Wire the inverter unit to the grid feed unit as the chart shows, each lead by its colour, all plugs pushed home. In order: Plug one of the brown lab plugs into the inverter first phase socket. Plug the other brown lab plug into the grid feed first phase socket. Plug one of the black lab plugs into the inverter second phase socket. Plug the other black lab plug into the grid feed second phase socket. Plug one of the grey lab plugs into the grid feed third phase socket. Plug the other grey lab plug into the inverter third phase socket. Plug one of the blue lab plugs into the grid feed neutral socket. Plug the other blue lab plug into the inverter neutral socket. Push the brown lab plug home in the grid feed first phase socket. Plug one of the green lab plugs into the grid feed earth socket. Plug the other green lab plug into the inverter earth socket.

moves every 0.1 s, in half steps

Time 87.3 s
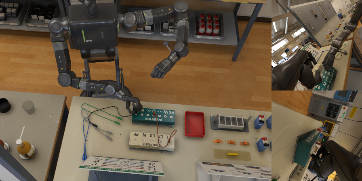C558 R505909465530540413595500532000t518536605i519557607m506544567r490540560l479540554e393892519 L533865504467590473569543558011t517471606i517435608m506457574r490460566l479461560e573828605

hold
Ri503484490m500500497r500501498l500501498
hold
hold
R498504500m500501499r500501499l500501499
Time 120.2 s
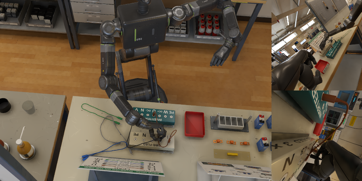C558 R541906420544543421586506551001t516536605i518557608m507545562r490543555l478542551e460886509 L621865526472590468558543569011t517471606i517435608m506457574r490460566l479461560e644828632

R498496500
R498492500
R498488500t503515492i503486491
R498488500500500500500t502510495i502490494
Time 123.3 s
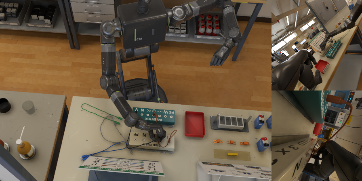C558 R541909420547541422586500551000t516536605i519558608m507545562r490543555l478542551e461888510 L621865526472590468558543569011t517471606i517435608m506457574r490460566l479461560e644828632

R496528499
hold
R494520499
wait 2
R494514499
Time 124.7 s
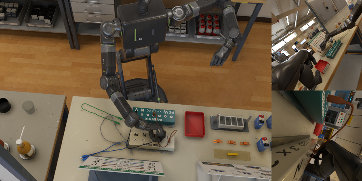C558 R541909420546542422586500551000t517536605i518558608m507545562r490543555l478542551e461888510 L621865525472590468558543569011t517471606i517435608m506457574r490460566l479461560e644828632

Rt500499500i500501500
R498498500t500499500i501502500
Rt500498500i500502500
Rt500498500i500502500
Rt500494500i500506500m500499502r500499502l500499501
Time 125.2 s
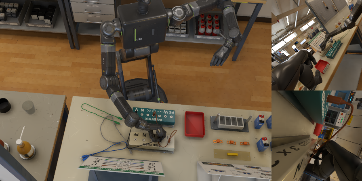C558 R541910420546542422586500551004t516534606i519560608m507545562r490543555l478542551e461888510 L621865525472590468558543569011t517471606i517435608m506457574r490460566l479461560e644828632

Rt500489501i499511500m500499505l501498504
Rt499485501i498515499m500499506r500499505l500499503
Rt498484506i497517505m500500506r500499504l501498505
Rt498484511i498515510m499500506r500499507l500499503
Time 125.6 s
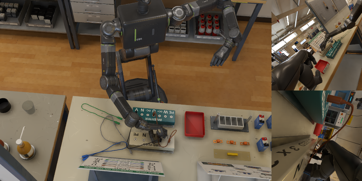C558 R541910420546542422586500551026t516519608i517576609m507544568r490541560l478541554e461888510 L622865525472590468558543569011t517471606i517435608m506457574r490460566l479461560e644828632

Rt499491509m499499505r500499505l500500503
Rt499496505i499504505m500499504r500499504l500500502
Rt500499501r500500502
Rt500499501
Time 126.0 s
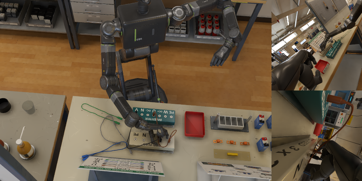C558 R541909420546542422586500551040t514509617i515586618m506543574r490540565l478540558e461888510 L621865525472590468558543569011t517471606i517435608m506457574r490460566l479461560e644828632

Rl501500501
hold
R495496507
R490490512l500499501
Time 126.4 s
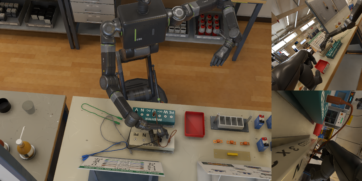C558 R541909421546542422586500551041t515508618i515586618m507543574r490540566l479540559e461888510 L622865525472590468558543569011t517471606i517435608m506457574r490460566l479461560e644828632

R486480521
R482464526
R481440528
R482418526502502498500
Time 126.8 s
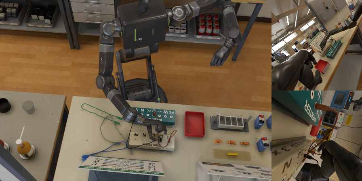C558 R538901425546542422586500551041t515508618i515586618m507543574r490540566l478539560e455890512 L621865525472590468558543569011t517471606i517435608m506457574r490460566l479461560e644828632

R480420522507508493500
R475438517512516486500
R468460514515524481500
R466474513518528478500
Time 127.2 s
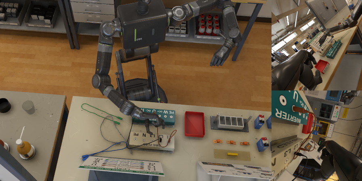C558 R533890428541544420591489540041t514508618i515586618m507543574r490540566l478539560e448890513 L621865525472590468558543569011t517471606i517435608m506457574r490460566l479461560e644828632

R465480511520530478500
R465482511520532476500
R466484513520530476500
R466484513520532476500
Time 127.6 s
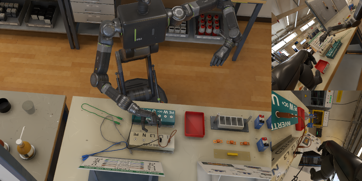C558 R527888430532550420594471519041t514508618i515586618m507543574r490540566l478539560e445895519 L621865526472590468558543569011t517471606i517435608m506457574r490460566l479461560e644828632

R465484511520530476500
R465486511520530476500
R463488511520530478500
R463488511520532478500
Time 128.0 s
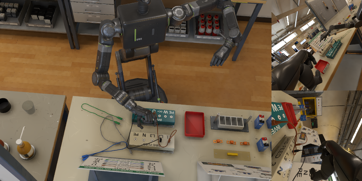C558 R520885432524557421590456495041t514508618i515586618m507543574r490540566l478539560e446900525 L621865526472590468558543569011t517471606i517435608m506457574r490460566l479461560e644828632

R465486511520532478500
R465488509520532476500
R465488509520532476500
R463490509520530478500e523516522
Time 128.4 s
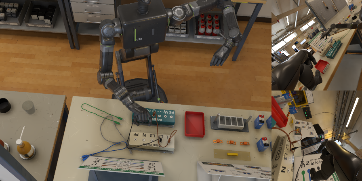C558 R513883434517564425578445470041t514508618i515586618m507543574r490540566l478539560e453906532 L621865526472590468558543569011t517471606i517435608m506457574r490460566l479461560e644828632

R463492511520530478500e503508514
R463492509520530478500e500506510
R465496509520532478500e504506511
R465494509520532476500e499504506
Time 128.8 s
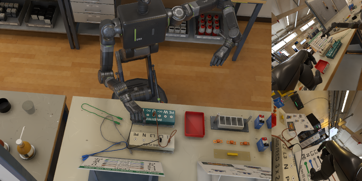C558 R506883436513572432562440449041t514508618i515586618m507543574r490540566l478539560e453907534 L621865526472590468558543569011t517471606i517435608m506457574r490460566l479461560e644828632

R465494509520532476500e497502505
R463494509520530478500e498502502
R463496509520530478500e504500501
R463500509520530478500e500500498
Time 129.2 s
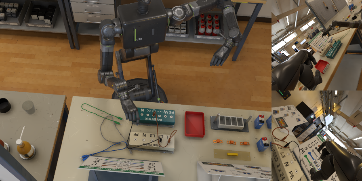C558 R500882438511579440540441430041t514508618i515586618m507543574r490540566l478539560e453907535 L621865526472590468558543569011t517471606i517435608m506457574r490460566l479461560e644828632

R463502509522532475500e500500498
R463502509520532478500e493496495
R463502509520532478500e495494493
R463504507520530478500e501496494
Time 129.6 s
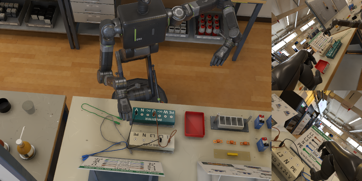C558 R493883440512585449516447417041t514508618i515586618m507543574r490540566l478539560e452907535 L621865526472590468558543569011t517471606i517435608m506457574r490460566l479461560e644828632

R461504507520530476500e496496491
R463502509520530478500e498494490
R461504509520530478500e508496490
R463506507520530478500e509496492
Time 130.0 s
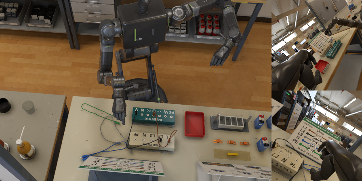C558 R486884442516589458491458409041t514508618i515586618m507543574r490540566l478539560e452906533 L621865526472590468558543569011t517471606i517435608m506457574r490460566l479461560e644828632

R463512507520530478500e500496492
R463512507520532478500e498494490
R461512509522532477500e506496491
R461512509522532477500e513496491
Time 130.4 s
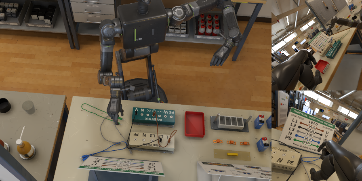C558 R479886444522592466467474409041t514508618i515586618m507543574r490540566l478539560e453906532 L621865526472590468558543569011t517471606i517435608m506457574r490460566l479461560e644829632

R461512509520530478500e496492489
R461514507520530478500e490492490
R459514508520530478500e496494489
R461514509520530476500e510496490
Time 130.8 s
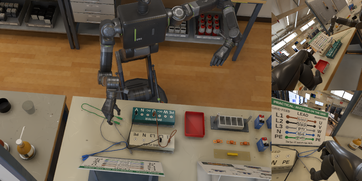C558 R472889446529592473447493416041t514508618i515586618m507543574r490540566l478539560e452905530 L621865526472590468558543569011t517471606i517435608m506457574r490460566l479461560e644828632

R461516509520530476500
R461516509520530478500e500494490
R461516509522530477500e486490490
R461518509520530478500e486492492
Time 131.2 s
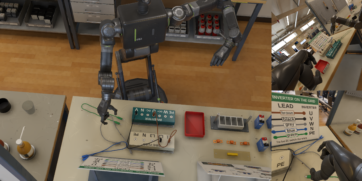C558 R466892448539590479432513428041t514508618i515586618m507543574r490540566l478539560e453904529 L622865526472590468558543569011t517471606i517435608m506457574r490460566l479461560e644829632

R465528509519526480500
R471538508515522485500
R482554503510514490500
R490564502
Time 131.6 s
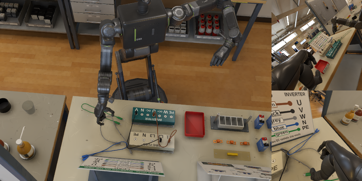C558 R462900449544588482425526439041t514508618i515586618m507543574r490540566l478539560e453905530 L621865526472590468558543569011t517471606i517435608m506457574r490460566l479461560e644828632

R496562501e487520537
R498546500e483514530
R498524498
hold
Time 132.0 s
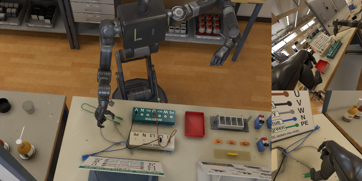C558 R461908449544588482425525439041t514508618i515586618m507543574r490540566l478539560e451907535 L621865526472590468558543569011t517471606i517435608m506457574r490460566l479461560e644828632

hold
hold
R498500500
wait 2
R498502498
hold
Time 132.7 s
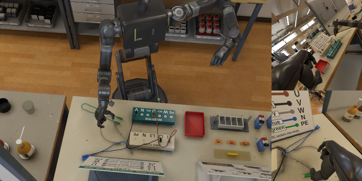C558 R461908449544588482425525439041t514508618i515586618m507543574r490540566l478539560e451908536 L621865526472590468558543569011t517471606i517435608m506457574r490460566l479461560e644828632

hold
hold
R498514500
R498530500
R498548500500502498500
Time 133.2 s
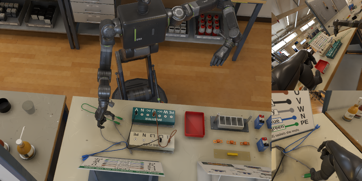C558 R461911449544588482425525439041t514508618i515586618m507543574r490540566l478539560e451908537 L621865526472590468558543569011t517471606i517435608m506457574r490460566l479461560e644828632

R498554498
R498550498e493510526
R496540499e481506520
R496528499e476502515
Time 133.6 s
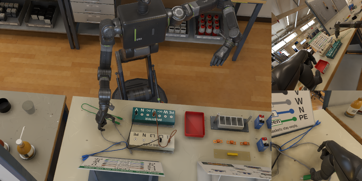C558 R461920449545587481424526440041t514508618i515586618m507543574r490540566l478539560e450910542 L621865526472590468558543569011t517471606i517435608m506457574r490460566l479461560e644828632

R496524501e478500512
R492516501
R485508505
R475502509
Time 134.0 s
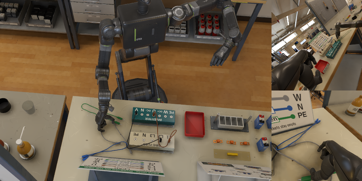C558 R460923450545587481424526440040t514508618i515585618m507543574r490540566l478539560e446910544 L621865526472590468558543569011t517471606i517435608m506457574r490460566l479461560e644828632

R468500512
R462500513i500501500
R460500514
R462500513
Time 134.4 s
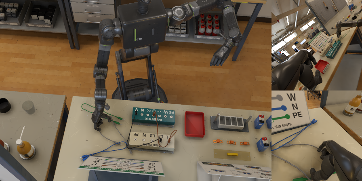C558 R454923452545587481424526440040t514508618i515585618m507543574r490540566l478539560e443911547 L621865526472590468558543569011t517471606i517435608m506457574r490460566l479461560e644828632

R464500513t501500500i500502500
R462500513
R462500513
R461500511
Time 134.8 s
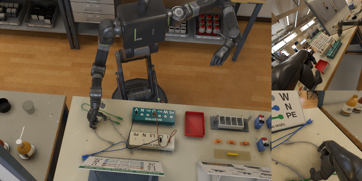C558 R447923455545587481424526440041t515508618i515586618m507543574r490540566l478539560e439911550 L621865526472590468558543569011t517471606i517435608m506457574r490460566l479461560e644828632

R462500513
R460500514
R462500513
R463500511i499500501
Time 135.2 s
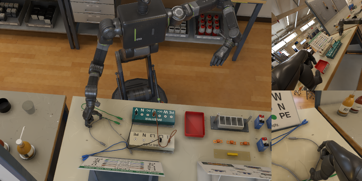C558 R440923457545587481424526440041t515508618i515586618m507543574r490540566l478539560e435910552 L621865526472590468558543569011t517471606i517435608m506457574r490460566l479461560e644828632

R465498511
R473492509i499500500
R483482505
R494462501
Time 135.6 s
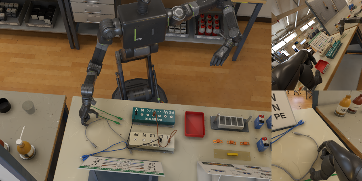C558 R435922459545587481424526440041t515508618i514586618m507543574r490540566l478539560e433910554 L621865526472590468558543569011t517471606i517435608m506457574r490460566l479461560e644828632

R498446498i501500500
R498440498
R496446499
R496466501
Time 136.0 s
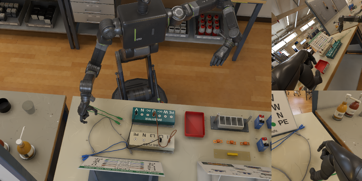C558 R434912459545587481424526440041t515508618i515586618m507543574r490540566l478539560e431908549 L621865526472590468558543569011t517471606i517435608m506457574r490460566l479461560e644828632

hold
hold
R500500498
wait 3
R499500496
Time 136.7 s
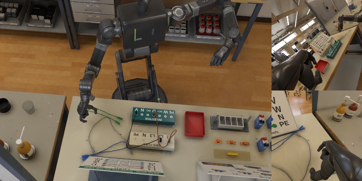C558 R434910460545587481424526440041t515508618i515586618m507543574r490540566l478539560e431907548 L621865526472590468558543569011t517471606i517435608m506457574r490460566l479461560e644828632

hold
hold
hold
R503494483498502502500t500502497i500497496
R506488466497502505500t501508489i501492489
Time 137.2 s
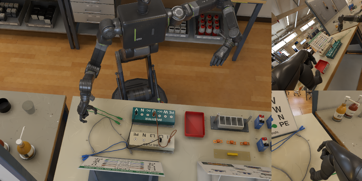C558 R434910459544588481424525440040t515509617i515585618m507543574r490540566l478539560e431907547 L621865526472590468558543569011t517471606i517435608m506457574r490460566l479461560e644828632

R513482439496506509500t501511489i501488490e503482451
R517480417494508511500t501510492i501489493
R520480401490510514500t501509497i501490498
R522484392489510516500t501510500i501495500
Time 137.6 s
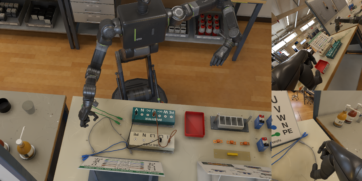C558 R437906444538589475420518443021t517521606i517571607m507543574r490540566l478539560e433903536 L621865526472590468558543569011t517471606i517435608m506457574r490460566l479461560e644828632

R524494390489510516500t501508500i501495500
R522502390489510516500t500501500i500499500
R520516401488510514500t500500498i501492497m500500498r500500498l501501499
R513528416490508514500t500498500i500498500m499500500r500500501l501500500
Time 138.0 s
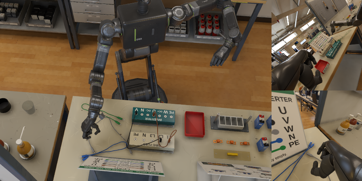C558 R441906424526591467415505447013t517527606i517566607m507543574r490540566l479539559e440897523 L621865526472590468558543569011t517471606i517435608m506457574r490460566l479461560e644828632

R503546442t500501500i500500501r500500501
R494556467495502505500t501506499i501496499m500500499r500500499l500500499
R491554485t500501500i500500501m500500501r499500500l499500500
R493542495t500503499i500497499m500501500r500500499l500501500
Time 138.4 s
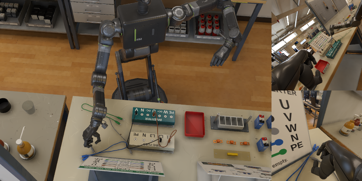C558 R441916415522591464414500448007t518530605i518562606m506543573r490540565l479539559e443896521 L621865525472590468558543569011t517471606i517435608m506457574r490460566l479461560e644828632

R494522499t500499501i499503501m500500501r500500501l500500501
R496510501
Rm500500501
hold
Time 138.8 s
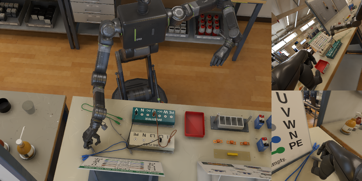C558 R441919415522591464414500449010t518529606i517565607m506543574r490540566l478539560e443897522 L621865526472590468558543569011t517471606i517435608m506457574r490460566l479461560e644828632

hold
hold
hold
R498498502
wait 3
R491510498500502500500
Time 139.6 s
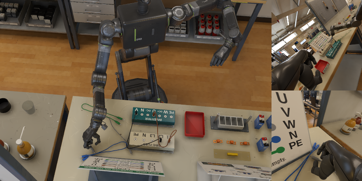C558 R441919415522591464414500449010t518529606i517565607m506543574r490540566l478539560e443897522 L621865526472590468558543569011t517471606i517435608m506457574r490460566l479461560e644828632

R487520494
R482532491e491496498
R484534491500502500500
R489534496
